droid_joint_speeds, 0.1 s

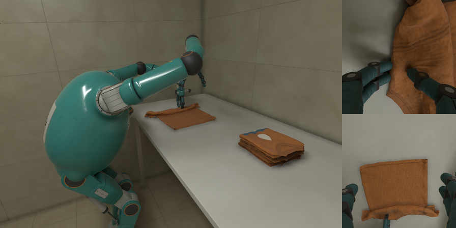R joints 133 51 -73 84 110 -103 -115, 521 -75 244, -1 0 -100, -100 0 1, 126, tips 0 -76 145, 12 74 146, -12 74 147. L joints 114 64 -91 79 -79 78 -60, 604 254 18, -1 1 -100, -14 -99 -1, 24, tips 0 21 145, 12 -19 147, -12 -21 147. Torso joints 375. Base. Camera -21 -1042 490, 36 87 -34, 91 -40 -5

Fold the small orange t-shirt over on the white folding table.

[0.00, 0.00, 0.00, 0.00, 0.00, 0.00, 0.00, 0.00, 0.000, 0.000, 0.000, 0.000, 0.000, 0.000, 0.000, 0.000, 0.000, -0.01, 0.03, 0.00, 0.04, -0.01, -0.01, 0.01, 0.88, 0.000, -0.014, 0.000, 0.000, 0.017, 0.000, 0.000, 0.014, 0.000, 0.000, 0.000, 0.000, 0.00]
